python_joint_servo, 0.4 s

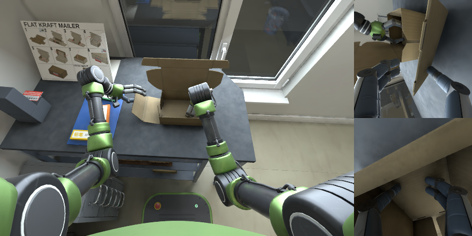R joints -18 10 103 -18 -79 -138, 565 -76 841, 3 16 -99, -92 38 3, 49, tips 0 -33 145, 12 32 147, -12 33 147. L joints 14 21 90 24 -108 -90, 601 180 906, 14 -87 -47, 2 47 -88, 56, tips 0 38 146, 12 -35 147, -12 -35 147. Torso joints 580. Base. Head 0 60. Camera 96 1 1570, 50 0 -87, 0 -100 0
right.servo_j([-0.315, 0.182, 1.800, -0.316, -1.373, -2.409])
right.gripper.move(0.049)
right.move_thumb(0.000, -0.033, 0.145)
right.move_index(0.012, 0.032, 0.147)
right.move_middle(-0.012, 0.033, 0.147)
left.servo_j([0.241, 0.370, 1.564, 0.411, -1.876, -1.579])
left.gripper.move(0.056)
left.move_thumb(0.000, 0.038, 0.146)
left.move_index(0.012, -0.035, 0.147)
left.move_middle(-0.012, -0.035, 0.147)
torso.move(0.580)
base.move(0.000, 0.000, 0.000)
head.move(0.001, 1.047)

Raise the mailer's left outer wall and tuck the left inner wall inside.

right.servo_j([-0.310, 0.179, 1.773, -0.304, -1.352, -2.403])
right.gripper.move(0.058)
right.move_thumb(0.000, -0.041, 0.147)
right.move_index(0.012, 0.032, 0.148)
left.servo_j([0.238, 0.367, 1.547, 0.744, -1.888, -1.445])
left.gripper.move(0.058)
left.move_thumb(0.000, 0.039, 0.146)
torso.move(0.579)
head.move(-0.002, 1.047)
